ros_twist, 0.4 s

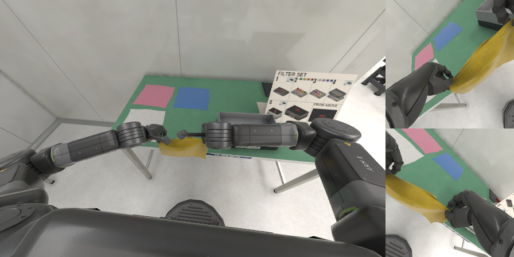R 374 -16 146, -2 0 -100, 100 9 -2, 0, tips 22 49 119, 22 65 124, 5 38 120, -10 43 56, -22 42 51. L 369 191 114, -1 0 -100, -100 9 1, 0, tips 21 -62 119, 23 -73 125, 6 -48 121, -10 -43 56, -22 -42 51. Base. Head 6 52. Camera 68 9 630, 61 6 -79, 10 -99 0

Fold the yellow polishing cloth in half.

right_twist: {linear: {x: 0.095, y: 0.000, z: -0.068}, angular: {x: 0.00, y: 0.00, z: 0.00}}
right_gripper: {position: 0.000}
right_thumb: {thumb_x: 0.000, thumb_y: 0.000, thumb_z: 0.000}
right_index: {index_x: 0.000, index_y: 0.000, index_z: 0.000}
right_middle: {middle_x: 0.000, middle_y: 0.000, middle_z: 0.000}
right_ring: {ring_x: 0.000, ring_y: 0.000, ring_z: 0.000}
right_little: {little_x: 0.000, little_y: 0.000, little_z: 0.000}
left_twist: {linear: {x: 0.072, y: 0.001, z: -0.047}, angular: {x: 0.00, y: 0.00, z: 0.00}}
left_gripper: {position: 0.000}
left_thumb: {thumb_x: 0.000, thumb_y: 0.000, thumb_z: 0.000}
left_index: {index_x: 0.000, index_y: 0.000, index_z: 0.000}
left_middle: {middle_x: 0.000, middle_y: 0.000, middle_z: 0.000}
left_ring: {ring_x: 0.000, ring_y: 0.000, ring_z: 0.000}
left_little: {little_x: 0.000, little_y: 0.000, little_z: 0.000}
cmd_vel: {linear: {x: 0.000, y: 0.000}, angular: {z: 0.000}}
head: {pan: 0.00, tilt: 0.00}
